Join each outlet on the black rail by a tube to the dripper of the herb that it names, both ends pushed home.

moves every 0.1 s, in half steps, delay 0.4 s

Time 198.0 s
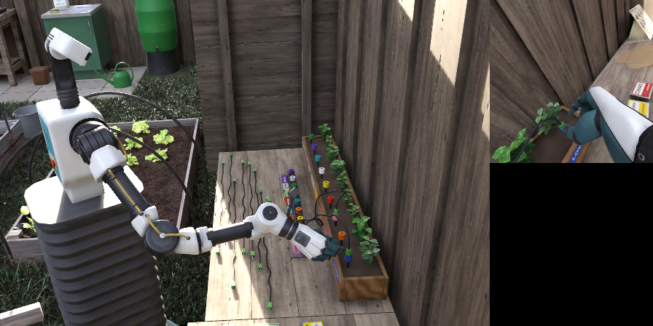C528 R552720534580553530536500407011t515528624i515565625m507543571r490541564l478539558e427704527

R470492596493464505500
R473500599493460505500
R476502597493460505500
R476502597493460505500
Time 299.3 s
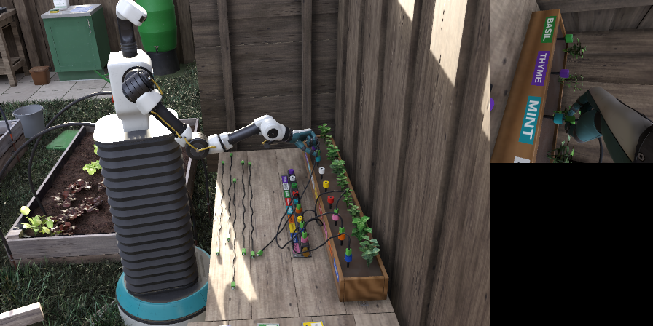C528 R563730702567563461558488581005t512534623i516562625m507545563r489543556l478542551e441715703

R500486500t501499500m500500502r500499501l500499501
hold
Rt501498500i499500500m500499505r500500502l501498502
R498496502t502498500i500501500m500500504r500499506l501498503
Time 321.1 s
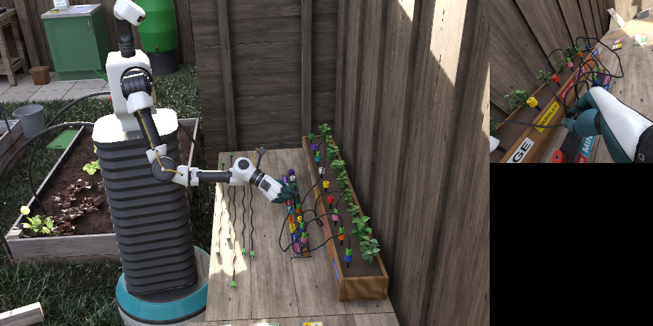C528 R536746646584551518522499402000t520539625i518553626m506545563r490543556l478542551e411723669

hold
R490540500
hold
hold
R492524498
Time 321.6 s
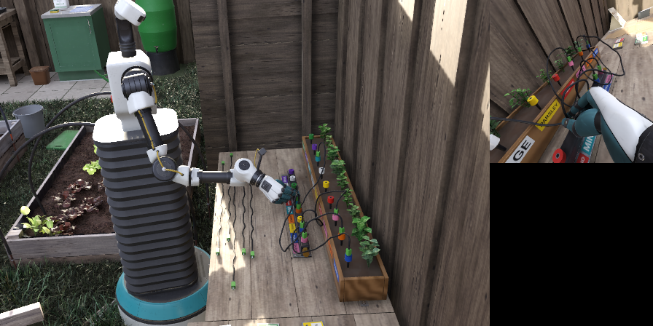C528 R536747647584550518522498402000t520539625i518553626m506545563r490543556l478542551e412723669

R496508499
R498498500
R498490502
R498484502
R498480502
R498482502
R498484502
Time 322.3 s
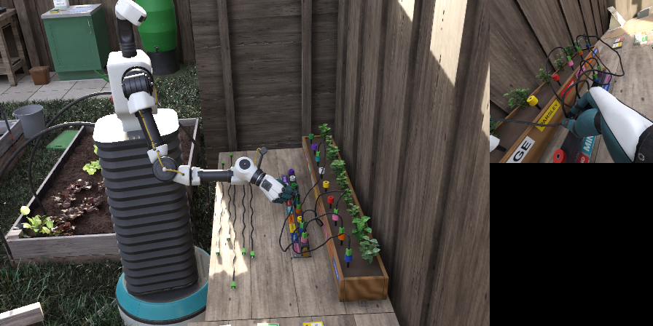C528 R537746647583553518521500402000t519539625i517553626m506545563r490543556l478542551e412723669

hold
hold
hold
R496484501
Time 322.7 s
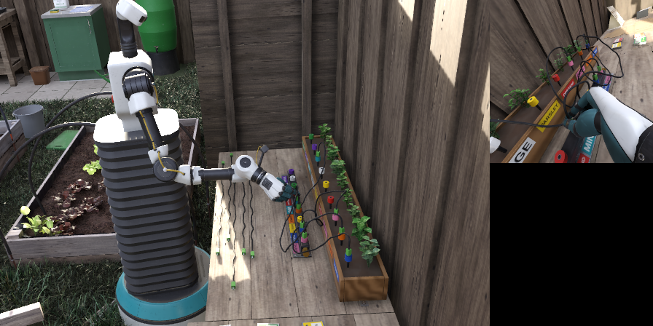C528 R537745647582554518521501402000t515539625i517552626m506545563r490543556l478542551e412723669

R498482502
hold
hold
hold
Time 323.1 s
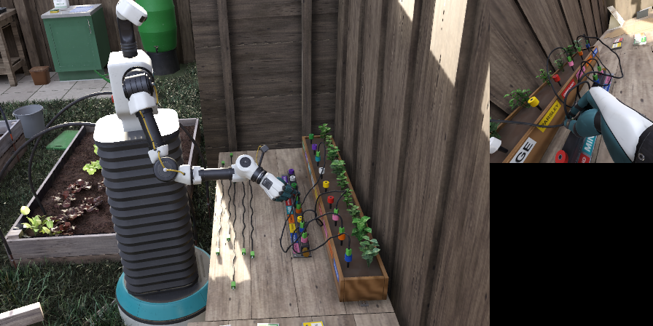C528 R537745647582554518521501402000t514540625i517552626m506545563r490543556l478542551e412723669

R498490502t503519493i503481492m500499501r500500501l500500501
R498494500t502507497i501493497m500499505r500498503l500500503
R496494499t501494499i499508499m500498510r500499505l501498506
R492492498t501490500i498513500m500500508r500499505l501498506
R474488497t501490500i498514500m500500506r500499503
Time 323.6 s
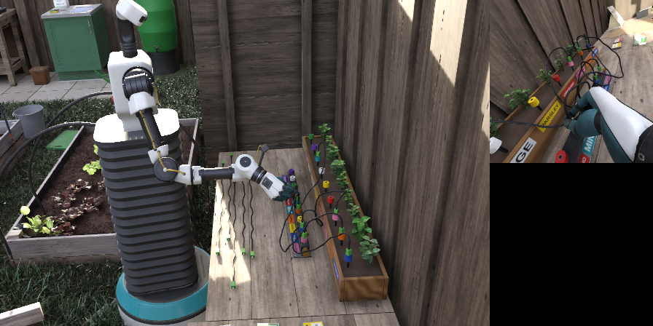C528 R537745647583553518521501402000t514540625i517552626m506545563r490543557l478542551e412723669

R453484492i499508500r500500502l500499503
R429470487t500498500r500500502l500500502
R417450487i500500501r500500502l500500501
R419432497498496500500i500499500r500500502
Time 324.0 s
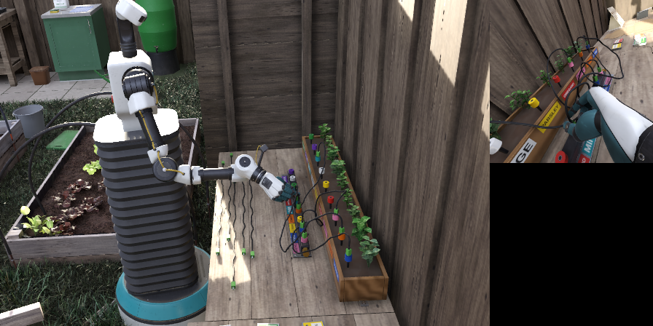C528 R535744646583553518521500402008t515531624i515563625m506544573r490541562l479540557e410723667

R427422516497492504500i500499500
R437434550496482507500r500499501
R445454578493472513500r500499501
R452470596491466514500
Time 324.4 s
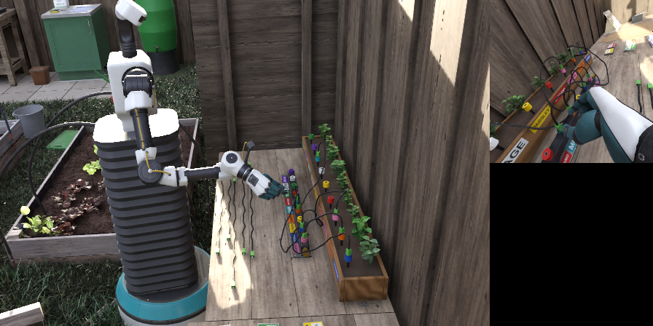C528 R520735644583553518522500402011t515529624i515565626m506544574r490541564l478539559e395716652

R458480595491466514500
R467488579494472511500
R478490559496480509500
R489494532
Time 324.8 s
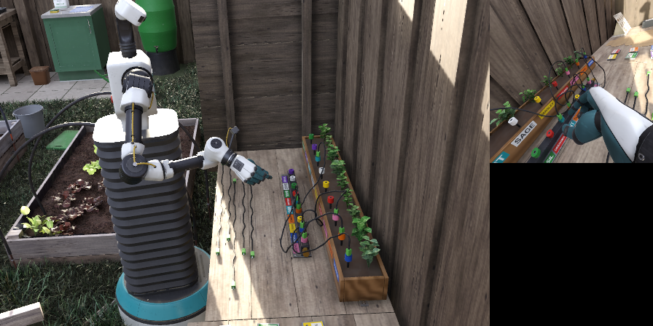C528 R508725657575560529538498407011t515529624i515565625m506544574r490540566l478539559e387704639

R497498514500496502500
hold
R504498503
hold
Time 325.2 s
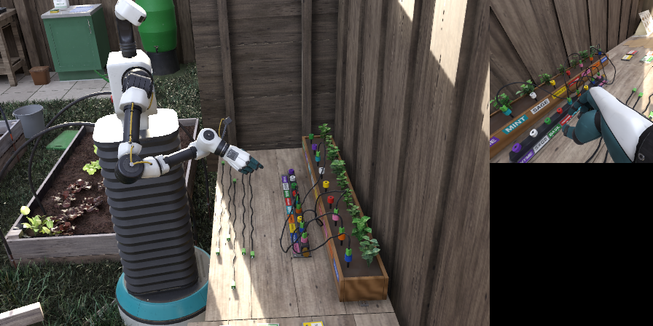C528 R502724669566565537551498414011t515529624i515565625m506544574r490540566l478539559e385706641

hold
B499499503
B495497511
B490493523
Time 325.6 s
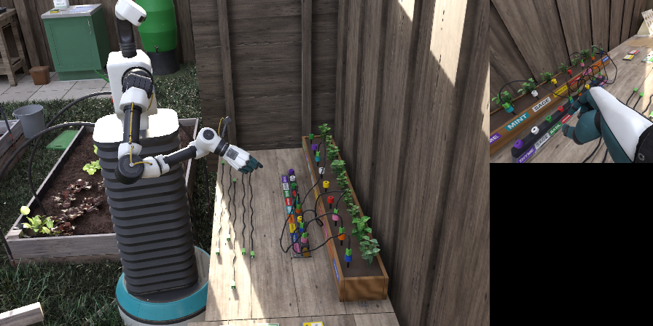C528 R502724669566565537551498414011t515529624i515565625m506544574r490540566l478539559e385706641

R498498500 B486489536
B481485547
B477482557
B474480565
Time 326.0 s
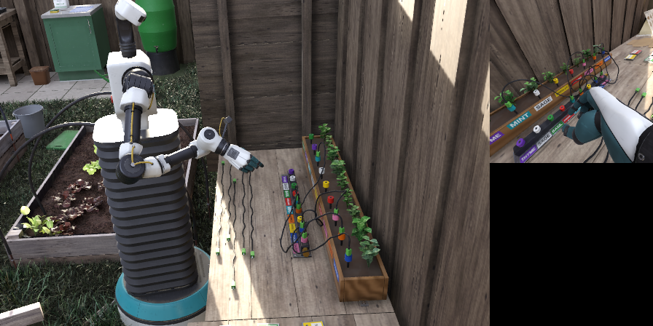C528 R503724672564566539554498416011t515529624i515565625m506544574r490540566l478539559e386706640

B473478572
B471476576
B469475579
B469475579
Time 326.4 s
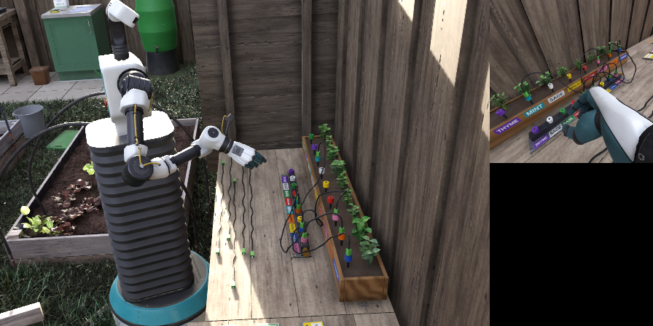C528 R506724683557565549567498425011t515529624i515565625m506544574r490540566l478539559e396705633

B470476578
B472477573
B474478568
B477481560
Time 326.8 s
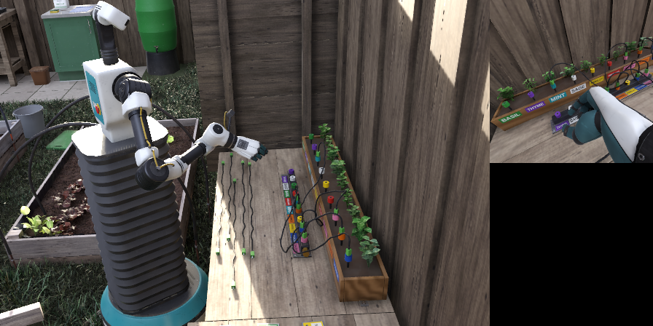C528 R506724701545565561582498443011t515529624i515565625m506544574r490540566l478539559e411706627

B480485551
B484488540
B488492528
B493495516
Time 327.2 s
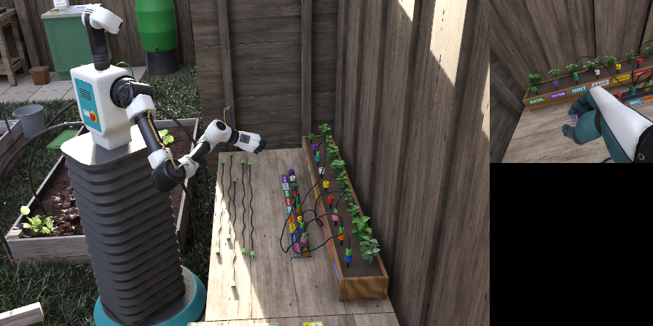C528 R504724716532565569592498460011t515529624i515565625m506544574r490540566l478539559e426706625

hold
hold
hold
hold
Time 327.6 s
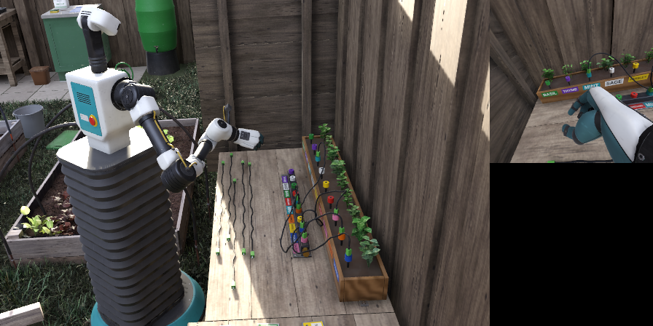C528 R502724723525565571595498469011t515529624i515565625m506544574r490540566l478539559e432706625

hold
hold
R495508505498494502500
R487522512494488501500
